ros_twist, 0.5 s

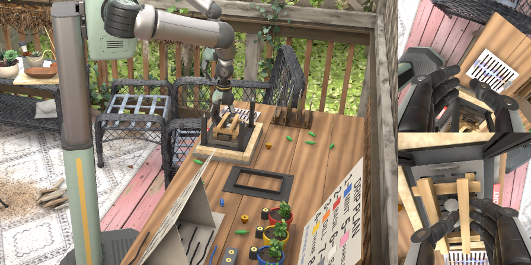R 497 35 115, 0 0 -100, -87 49 0, 15, tips 0 -17 145, 23 16 147, 0 15 147, -23 15 147. L 529 352 193, 1 -1 -100, 100 -3 1, 15, tips 0 17 145, 23 -16 147, 0 -16 147, -23 -16 147. Base. Camera -47 -1870 1113, 20 86 -47, 98 -22 2

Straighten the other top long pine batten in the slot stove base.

right_twist: {linear: {x: 0.000, y: 0.001, z: 0.000}, angular: {x: 0.00, y: 0.00, z: 0.00}}
right_gripper: {position: 0.000}
right_thumb: {thumb_x: 0.000, thumb_y: 0.028, thumb_z: -0.010}
right_index: {index_x: 0.000, index_y: -0.020, index_z: -0.005}
right_middle: {middle_x: 0.000, middle_y: -0.020, middle_z: -0.005}
right_ring: {ring_x: 0.000, ring_y: -0.018, ring_z: -0.005}
left_twist: {linear: {x: 0.000, y: 0.001, z: 0.000}, angular: {x: 0.00, y: 0.00, z: 0.00}}
left_gripper: {position: 0.016}
left_thumb: {thumb_x: 0.000, thumb_y: 0.000, thumb_z: 0.000}
left_index: {index_x: 0.000, index_y: 0.000, index_z: 0.000}
left_middle: {middle_x: 0.000, middle_y: 0.000, middle_z: 0.000}
left_ring: {ring_x: 0.000, ring_y: 0.000, ring_z: 0.000}
cmd_vel: {linear: {x: 0.000, y: 0.000}, angular: {z: 0.000}}
